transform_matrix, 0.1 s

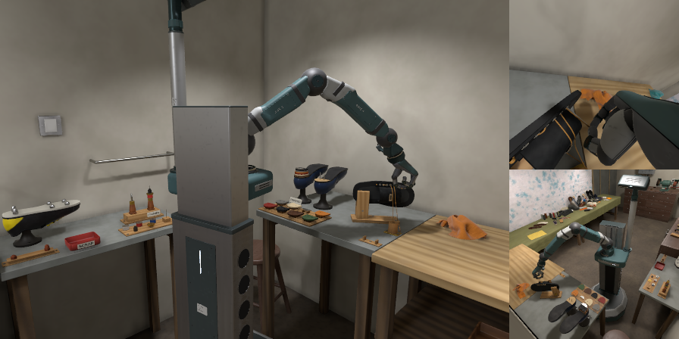R 511 -477 162, 5 17 -98, 49 -86 -12, 0, tips 18 39 106, 19 51 108, 7 43 65. Base. Camera -869 -701 495, 81 55 -19, 56 -83 0
matrix: 0.871 0.488 0.055 0.511 0.473 -0.864 0.172 -0.477 0.131 -0.124 -0.984 0.162; gripper: 0.000; thumb: 0.018 0.039 0.106; index: 0.019 0.051 0.108; middle: 0.007 0.043 0.065
base: 0.000 0.000 0.000

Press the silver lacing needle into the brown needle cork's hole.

matrix: 0.876 0.483 0.022 0.492 0.471 -0.862 0.187 -0.486 0.109 -0.154 -0.982 0.167; thumb: 0.018 0.042 0.105; index: 0.019 0.046 0.105; middle: 0.007 0.044 0.064
